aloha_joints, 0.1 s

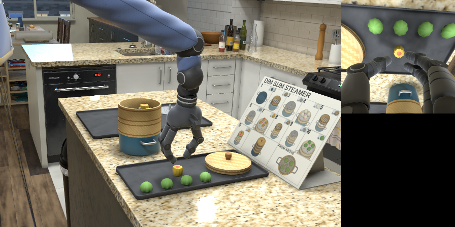R joints 96 57 -122 86 -61 15 -73, 764 -517 80, -5 17 -98, -97 -22 1, 31, tips 0 -27 177, 15 26 179, -15 25 178. Torso joints 919. Base. Camera 502 -1705 583, 18 94 -29, 98 -18 3
[1.678, 0.992, -2.125, 1.495, -1.068, 0.256, -1.280, 0.20, 0.000, -0.027, 0.177, 0.015, 0.026, 0.179, -0.015, 0.025, 0.178, 0.919, 0.000, 0.000, 0.000]

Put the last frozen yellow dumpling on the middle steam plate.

[1.671, 0.992, -2.127, 1.497, -1.058, 0.245, -1.277, 0.20, 0.000, -0.028, 0.177, 0.015, 0.026, 0.179, -0.015, 0.025, 0.178, 0.919, 0.000, 0.000, 0.000]
